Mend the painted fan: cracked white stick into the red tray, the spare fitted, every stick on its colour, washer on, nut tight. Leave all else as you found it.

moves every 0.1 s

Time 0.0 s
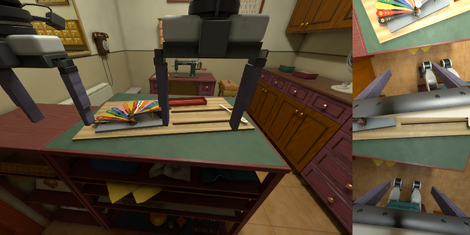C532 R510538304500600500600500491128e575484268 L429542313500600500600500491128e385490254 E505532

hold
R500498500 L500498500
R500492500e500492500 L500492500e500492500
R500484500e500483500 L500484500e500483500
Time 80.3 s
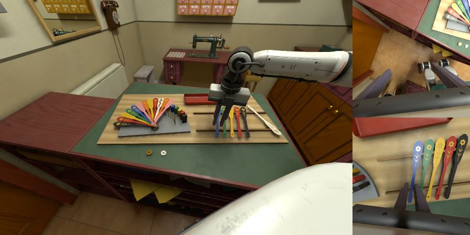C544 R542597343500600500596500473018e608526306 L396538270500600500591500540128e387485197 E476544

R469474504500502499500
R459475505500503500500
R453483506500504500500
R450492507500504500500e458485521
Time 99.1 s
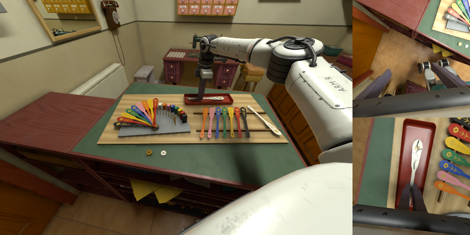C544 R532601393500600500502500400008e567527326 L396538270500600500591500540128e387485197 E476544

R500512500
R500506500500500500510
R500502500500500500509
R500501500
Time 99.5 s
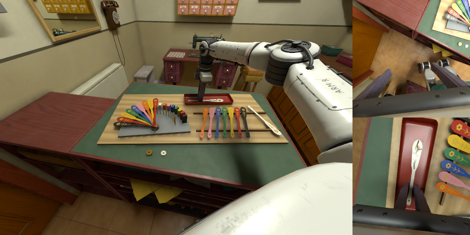C544 R532604393500600500502500400018e567529327 L396538270500600500591500540128e387485197 E476544

hold
hold
hold
R500494500
R500487500
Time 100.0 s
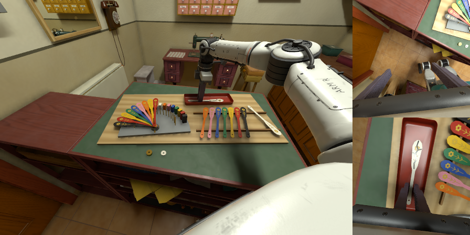C544 R532603393500600500502500400017e567528327 L396538270500600500591500540128e387485197 E476544

R504480498500502500500
R510478495500506500500
R519486491500511500500e522486493
R528496488500515500500e530491492
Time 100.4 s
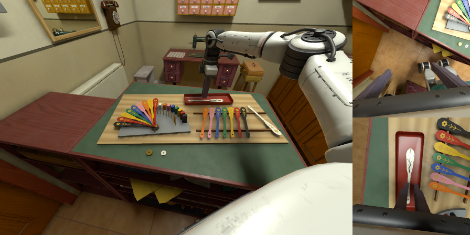C544 R538595390500600500490500401017e573523325 L396538270500600500591500540128e388485197 E476544

R531500486499517500500
R531500485499518500500
R530500485500518500500
R530500486500518500500
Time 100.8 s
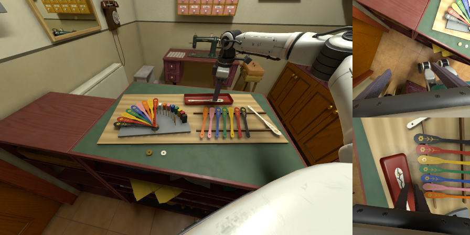C544 R551595384500600501463501407017e588522319 L396538270500600500591500540128e388485197 E476544

R531500486499517500500
R531501485499517500500
R530500485500518500500
R530500486500518500500
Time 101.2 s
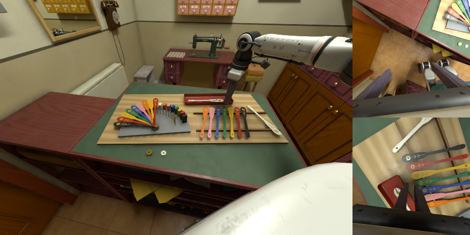C544 R565595377500600501439500421017e600523312 L396538270500600500591500540128e387485197 E476544

R530500486499517500500
R531501486499517499500
R531502486500517499500
R530502486500517500500
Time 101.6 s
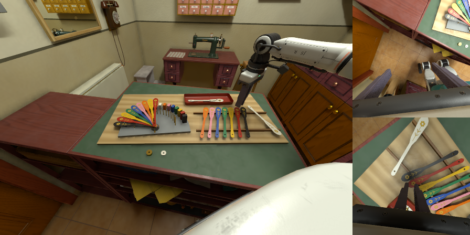C544 R579596371500600500421500439017e610526304 L396538270500600500591500540128e387485197 E476544

R530503485499518500500
R530503486500518500500
R530504486500517500500
R529504487500516500500
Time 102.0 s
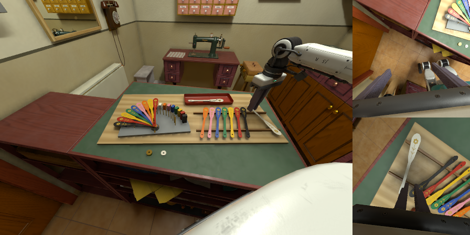C544 R592597365500600500407500463017e618531295 L396538270500600500591500540128e387485197 E476544

R523503489499513500500
R516502492499509499500
R508500497500505499500
R502500499
